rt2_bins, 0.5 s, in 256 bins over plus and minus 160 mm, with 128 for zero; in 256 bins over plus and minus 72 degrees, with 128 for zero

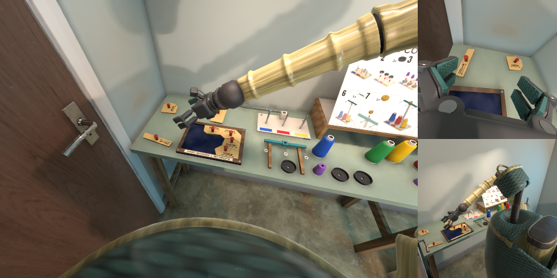R 634 185 927, 20 78 -60, 97 -25 1, 112. Camera 128 12 1360, 66 10 -74, 15 -99 0

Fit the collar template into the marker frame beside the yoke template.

0 115 172 126 127 128 181 1
